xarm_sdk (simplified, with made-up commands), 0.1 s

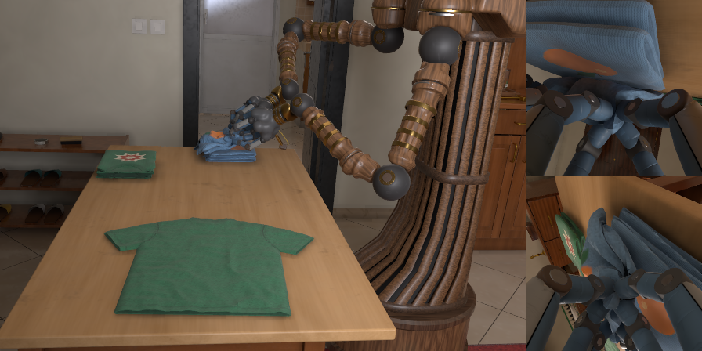R 688 -128 86, 78 37 -51, -61 66 -44, 9, tips 0 -14 174, 13 1 174, -3 14 174, -16 -2 175. L 688 -34 85, 77 -39 -51, -16 66 -73, 10, tips 0 15 175, 15 0 174, 1 -15 175, -13 0 173. Base. Camera 824 1811 584, -13 -94 -33, -99 11 5
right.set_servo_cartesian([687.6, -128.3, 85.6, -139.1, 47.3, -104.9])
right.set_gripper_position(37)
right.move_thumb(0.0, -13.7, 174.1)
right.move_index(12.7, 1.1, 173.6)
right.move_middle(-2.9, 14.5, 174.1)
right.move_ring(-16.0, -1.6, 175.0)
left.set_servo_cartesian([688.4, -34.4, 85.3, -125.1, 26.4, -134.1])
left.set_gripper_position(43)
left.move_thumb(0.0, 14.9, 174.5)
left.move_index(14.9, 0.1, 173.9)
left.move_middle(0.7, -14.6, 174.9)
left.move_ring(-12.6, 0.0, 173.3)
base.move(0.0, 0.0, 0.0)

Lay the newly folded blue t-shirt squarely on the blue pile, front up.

right.set_servo_cartesian([680.9, -128.8, 81.5, -141.3, 47.0, -106.5])
right.set_gripper_position(0)
right.move_thumb(0.0, -0.8, 165.8)
right.move_index(-7.6, 0.0, 159.5)
right.move_middle(-0.3, -7.0, 159.8)
right.move_ring(8.1, 0.5, 158.8)
left.set_servo_cartesian([681.3, -34.3, 81.2, -125.9, 25.8, -134.5])
left.set_gripper_position(0)
left.move_thumb(0.0, 1.2, 166.1)
left.move_index(-6.5, -0.4, 159.7)
left.move_middle(-0.1, 7.9, 159.4)
left.move_ring(7.8, 0.2, 159.2)
base.move(0.1, 0.2, 0.0)
